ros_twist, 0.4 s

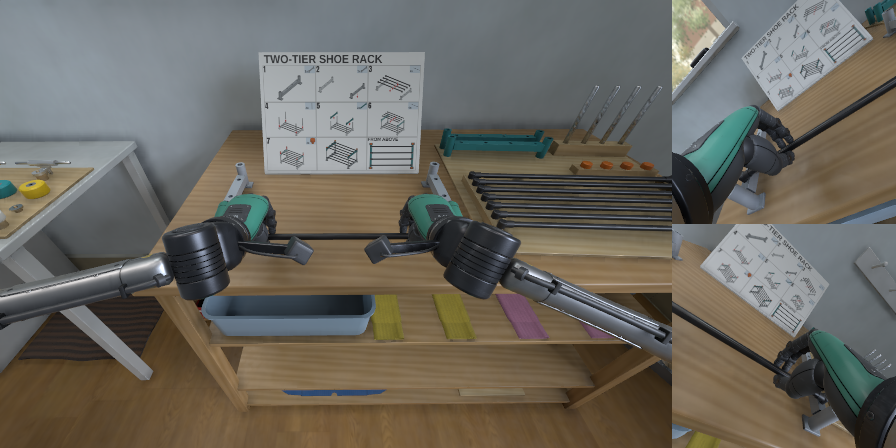R 571 -134 52, 43 0 -90, 90 0 43, 10, tips 15 34 124, 25 58 126, 7 59 125, -10 43 56, -22 42 51. L 570 128 53, 43 0 -90, -90 0 -43, 10, tips 14 -33 124, 24 -57 126, 6 -57 125, -10 -43 56, -22 -41 51. Base. Head 0 27. Camera 198 0 402, 75 0 -66, 0 -100 0

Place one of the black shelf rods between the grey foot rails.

right_twist: {linear: {x: 0.000, y: 0.000, z: 0.000}, angular: {x: 0.00, y: 0.00, z: 0.00}}
right_gripper: {position: 0.020}
right_thumb: {thumb_x: 0.000, thumb_y: -0.015, thumb_z: 0.001}
right_index: {index_x: 0.000, index_y: 0.018, index_z: 0.001}
right_middle: {middle_x: 0.000, middle_y: 0.016, middle_z: 0.001}
right_ring: {ring_x: 0.000, ring_y: -0.006, ring_z: 0.008}
right_little: {little_x: -0.001, little_y: -0.002, little_z: 0.008}
left_twist: {linear: {x: 0.000, y: 0.000, z: 0.000}, angular: {x: 0.00, y: 0.00, z: 0.00}}
left_gripper: {position: 0.021}
left_thumb: {thumb_x: -0.001, thumb_y: 0.016, thumb_z: 0.001}
left_index: {index_x: 0.000, index_y: -0.021, index_z: 0.001}
left_middle: {middle_x: 0.000, middle_y: -0.018, middle_z: 0.001}
left_ring: {ring_x: 0.000, ring_y: 0.003, ring_z: 0.005}
left_little: {little_x: -0.002, little_y: -0.002, little_z: 0.003}
cmd_vel: {linear: {x: 0.000, y: 0.000}, angular: {z: 0.000}}
head: {pan: 0.00, tilt: 0.00}
